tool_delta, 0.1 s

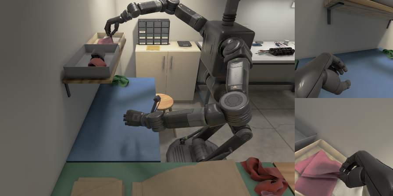R -251 317 1261, -34 94 -2, -94 -34 -5, 0, tips 16 44 122, 21 58 125, 4 55 124, -13 52 122, -28 54 110. L -70 607 753, -7 68 73, 97 20 -10, 23, tips 15 -28 124, 21 -65 125, 4 -66 125, -13 -66 121, -28 -68 109. Base. Camera 1538, 0 55 84, 100 0 0

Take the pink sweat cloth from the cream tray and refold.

R501505497500500500501t501507498i499493497m500499500r500500500l500500500 L500500500t500500500i500500500m500500500l500500500 B500500500
